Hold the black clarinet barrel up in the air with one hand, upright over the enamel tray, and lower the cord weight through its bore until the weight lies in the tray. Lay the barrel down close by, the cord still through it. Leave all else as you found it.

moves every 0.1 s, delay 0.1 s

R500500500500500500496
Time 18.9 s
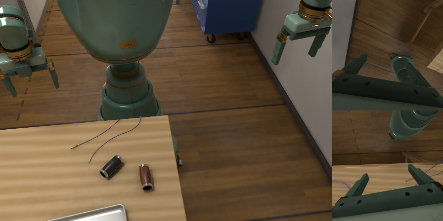C547 R401647408499600500595501532110e333585429 L588622416499600500405500468110e592578487

R504500497500502500500
R511501492500504500493
R520502484500507500500
R528502477500511500490
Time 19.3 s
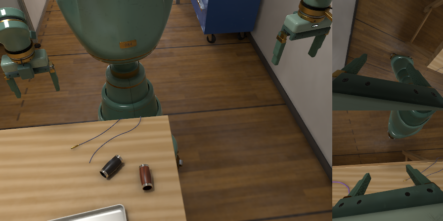C547 R406648404499600501596501526099e338592425 L588622416499600500405500468110e592578486

R534503472500513500500
R537504470499514500490
R537504470499515500500
R537505470499515500488
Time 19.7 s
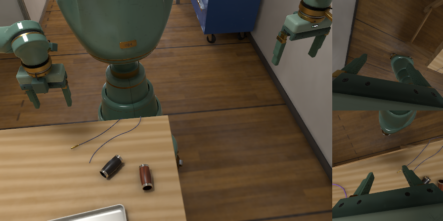C547 R424650390499600501600501502067e354603412 L588622416500600500405500468110e592578486

R538505470499516500500
R538506470499517499497
R538507469499517499500e541511484
R537508469499517499500e542511486
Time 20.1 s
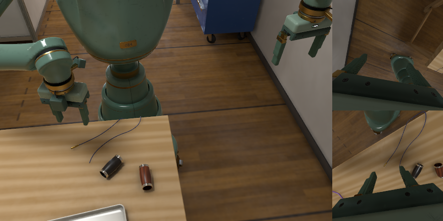C547 R438652378499600501598501481064e372607402 L589622416500600500405500468110e592578486

R537510470498518499500e542508488
R537512471498519499500e543506491
R534514473499519499500e541506495
R530518475499518499500
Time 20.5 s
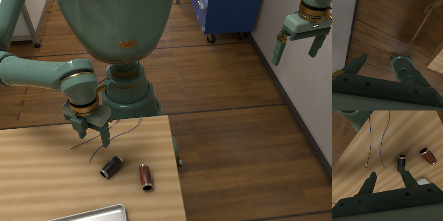C547 R454658366499600501589501454064e391610398 L589622416500600500405500468110e592578486

R521519481498515499500
R512516489498510499500
R505511496
R500505499
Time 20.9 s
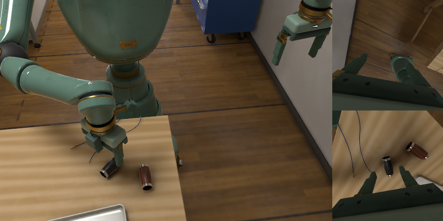C547 R460665360500600500581501441064e400612399 L589622416499600500405500468110e592578486

hold
R499500500500501500500
hold
hold
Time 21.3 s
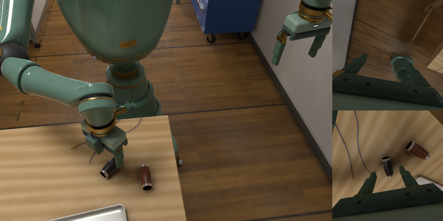C547 R460665360500600500580500440064e400612399 L589622416499600500405500468110e592578486

R500504500
R499510500500500500490
R499516500
R499520501500500500487
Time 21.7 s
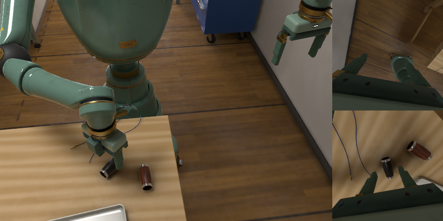C547 R460671360500600500580501440046e400613400 L589622416499600500405500468110e592578486

R499519501
R500515500
R500509500
hold
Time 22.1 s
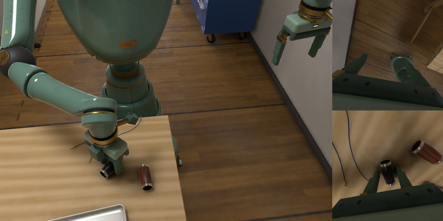C547 R460676360499600501580501440046e402616401 L589622416499600500405500468110e592578486

hold
R500500500499500499480
hold
hold
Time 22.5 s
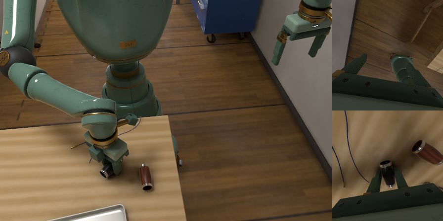C547 R460677360500600500580500440030e401616402 L589622416499600500405500468110e592578486

hold
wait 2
R500490500 L489501499500503500495
R500480499499502498500 L478503497500506500486
R499475495496509492500 L465506495500509500500
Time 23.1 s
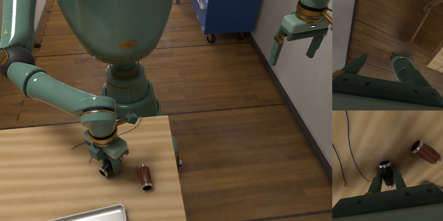C547 R460672360502600499580498439030e400615401 L584623415499600500404500472096e591579485

R499476490493515486500 L454508493500511500489
R500479486492518482500 L448509492500513500500
R500482483493519481500 L448509492500513500489
R500485481494518480500 L448510492500514500500
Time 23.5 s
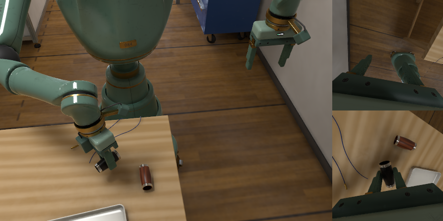C547 R460663354523596485558474423030e389616403 L563627412500600501401500490074e589581478

R499487478495518479500 L448511492500514500488
R499489476496517478500 L448511492499514500500
R499490475496516477500 L448512492499514501487e482515472
R499490474497516477500 L449512492500514501500
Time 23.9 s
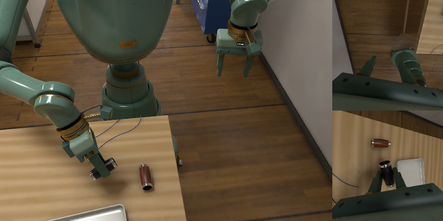C547 R460658344546583470525456414030e381620408 L540632408500600500401500512049e582586465

R499491474499515476500 L449513492500515500486
R499493474500514475500 L449514491500515500500
R499495474500513475500 L448515492500515500495
R499495475501512474500 L449516492500516500500e467518473
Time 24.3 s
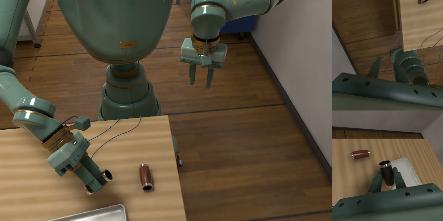C547 R459655332565563458489453412030e380625412 L518638404500600501406500534030e570591451

R499496476502511474500 L450517492499516501500
R499497478503510473500 L450519492499516501500
R499497480504509473500 L452520492499516500500
R499497483504507473500 L453522493500516500500e459521485
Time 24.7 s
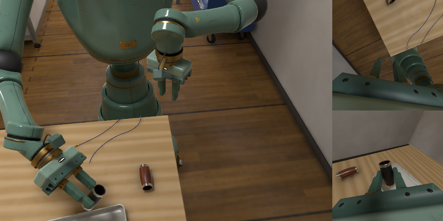C547 R459654322578536449459468414030e385629415 L496647400500600501417500555030e554599441

R499498486504506474500 L454525493500516500500e457523489
R500499490504504475500 L456529493499517500500e457523494
R500498493504502476500 L459532493499517500500e458523498
R501498496503502482500 L466536494499515500500
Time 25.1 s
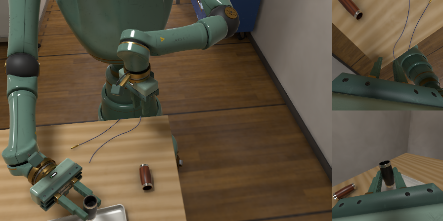C547 R458653317584508446446492416030e398631415 L477659397500600501433499575030e535608438

R501499498502501488500 L475537496499513501500
R501498500501500494500 L485531498499509501500
L494522499499505500500
L499511499
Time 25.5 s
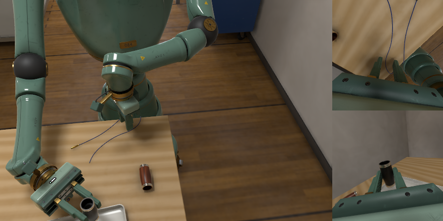C547 R459653317583500445445500417030e401631415 L469673395500600501445499583030e525615440

L500504500
hold
hold
hold
hold
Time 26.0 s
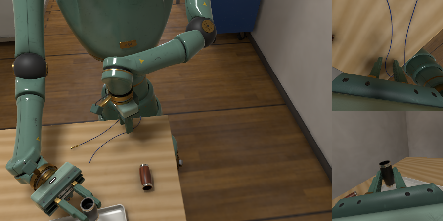C547 R459653317583500445445500417030e401631415 L469674395500600500445500583030e525616440

L501500500500500500492
L502502501
L503504502
L503505502
L502505501
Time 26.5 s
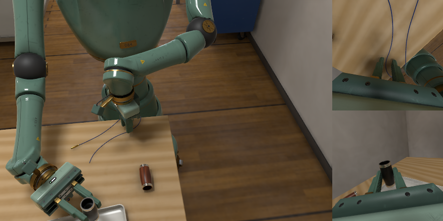C547 R459653317583500445445500417030e401631415 L470675396500600500445500583022e525616441

L502505501
L501505501
L501505501
L500505501
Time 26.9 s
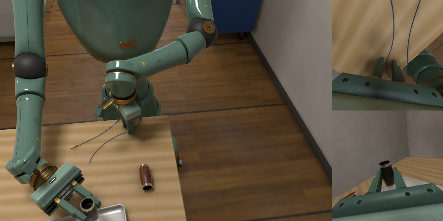C547 R459653317583500445445500417030e401631415 L470677396500600500445500583022e525617441

L500505500
L500500500
hold
hold
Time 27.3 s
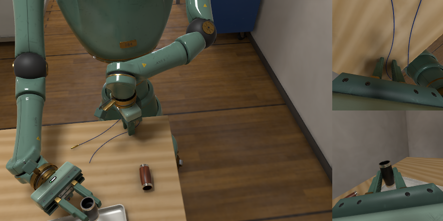C547 R459653317583500445445500417030e401631415 L470678396500600501445500584022e525618442

hold
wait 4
L499501500499500500478
hold
hold
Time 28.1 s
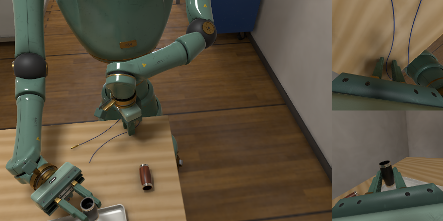C547 R459653317583500445445500417030e401631415 L470678396500600500445500584008e525618442

hold
hold
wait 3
L498497498500499500500
L494493497
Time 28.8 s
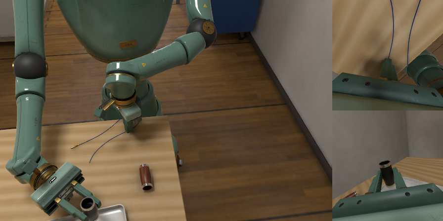C547 R459653317583500445445500417030e401631415 L470678396500600500445500583000e525618441

L488486495
L483478494499499500500
L479471492495493502500
L476465490491486504500
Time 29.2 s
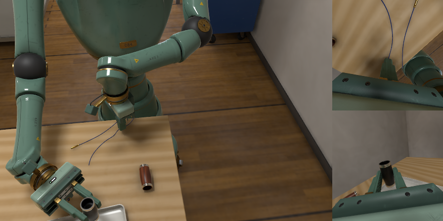C547 R458653317583500445445500417030e401631415 L463669393499600497441502580000e521613438

L474460489488482506500
L471455487487480507500
L470452487488479509500
L469450487488479510500
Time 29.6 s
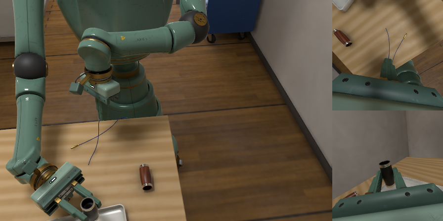C547 R459653317583500445445500417030e401631415 L451650387493597478419507559000e517607434

L469447487488479511500
L470445488488479512500
L472444489488479514500
L475443490489480515500
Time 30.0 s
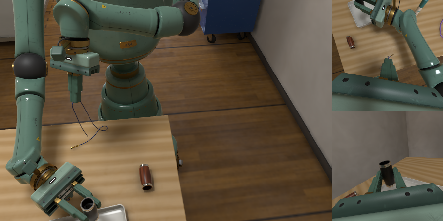C547 R458653317583500445445500417030e401631415 L438626381487590458404499529000e509597430

L479444491490481515500e487474494
L482446493491482515500e495463492
L487448495492484515500e499460492
L493449497492485516500e504462494
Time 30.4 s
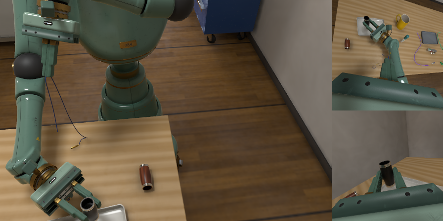C547 R458653317583500445445500417030e401631415 L430602377482579442402480503000e505582427

L498451498493486516500e508468497
L503451496493486516500e508472498
L506449492494487517500e511469499
L508449488494487518500e510472500
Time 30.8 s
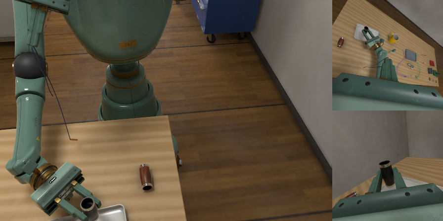C547 R459653317583500445445500417030e401631415 L431580375477568430411456486000e509568426

L512450483494487518500
L514452479494488519500
L517456473495489520500
L520463468495489520500
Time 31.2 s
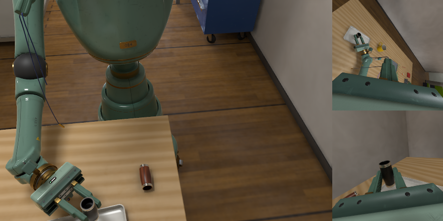C547 R458653317583500445445500417030e401631415 L437560365474555421431432475000e512562427

L522471463495490520500
L523480459496491519500
L523490455497491519500
L522497454497492520500
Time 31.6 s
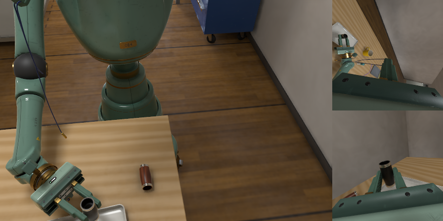C547 R459653317583500445445500417030e401631415 L447550347473543414459414470000e515563426

L520500456497493519500e503510500
L519502459497493518500e500507500
L516501464498494517500e496503500
L513502468499496515500
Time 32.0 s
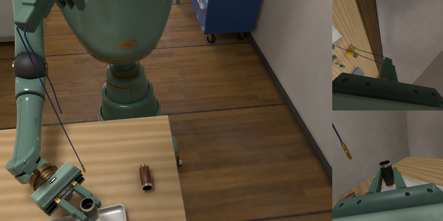C547 R459653317583500445445500417030e401631415 L456550328471532410490405470000e514565426

L510502474499496513500
L507502478499497511500
L504501483500498509500
L502501488500498507500
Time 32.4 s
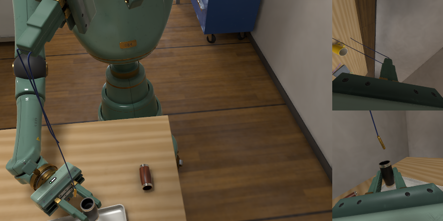C547 R459653317583500445445500417030e401631415 L459551319470527408505405470000e509564427

L500501493500498505500
L498501497500499503500
hold
L500500500500500501500
